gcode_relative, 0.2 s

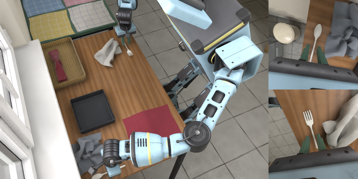R 309 -330 39, 0 0 -100, 100 -1 0, 24. L 660 355 39, 14 -1 -99, 0 -100 1, 26. Base. Camera 692 705 1148, -22 -52 -83, -92 39 0

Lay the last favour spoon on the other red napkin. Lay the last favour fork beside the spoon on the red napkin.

T1 G91 G1 X0.7 Y-0.5 Z-7.1
T2 G91 G1 X-1.6 Y-1.5 Z-7.2 A0.2 B0.5 C0.0 S25.7
